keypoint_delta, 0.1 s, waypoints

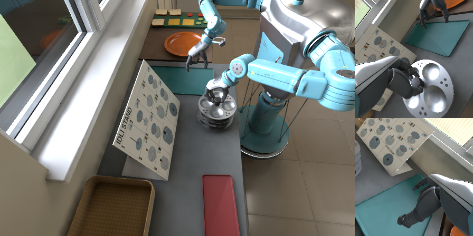R 74 703 858, 3 99 -17, -98 -1 -21, 52, tips 18 -4 123, 21 93 125, 6 34 76. L 151 665 597, 17 98 -9, 89 -19 -41, 23, tips 15 -27 124, 25 -65 125, 5 -65 125. Base. Camera 810, -3 80 60, 100 3 0

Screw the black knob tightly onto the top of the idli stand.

R500500498497500502506500502t500500500i500499500m500500500 L516508512442503467502497485t504465485i496520492m500517492 B500500499
